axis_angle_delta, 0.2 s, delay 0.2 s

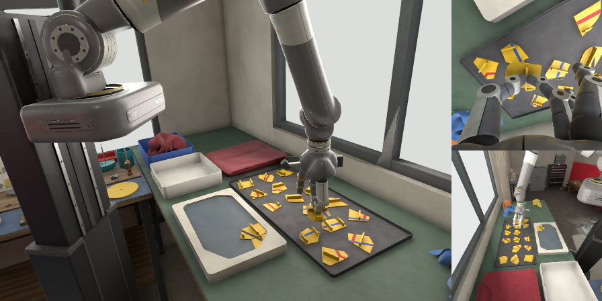R 569 171 92, 1 0 -100, -14 99 0, 0, tips 0 -12 175, 30 96 175, 0 8 178, -30 96 175. Base. Camera 470 -571 560, -20 91 -36, 98 18 -8

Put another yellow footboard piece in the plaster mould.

position: -11.0 0.0 0.0; rotation: 0.00 0.03 -1.00 30.1; thumb: 0.0 1.6 -0.8; index: 0.0 -0.1 0.0; middle: 0.0 -2.6 -1.4; ring: 0.0 -0.1 0.0
base: 0.0 0.0 0.0
